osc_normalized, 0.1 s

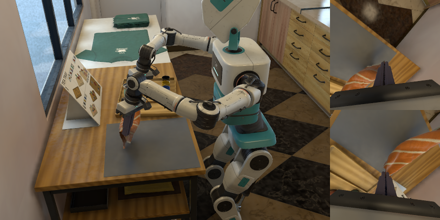R 547 -50 1011, 29 -2 -96, 78 58 23, 2. L 589 255 1024, 25 -7 -97, 67 73 12, 2. Base. Camera 504 1440 1872, -6 -84 -53, -100 9 -3

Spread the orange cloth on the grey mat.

[0.078, -0.047, 0.055, 0.003, -0.039, 0.037, 0.95, 0.015, -0.022, 0.039, 0.027, -0.060, 0.002, 0.95, 0.000, 0.000, 0.000]
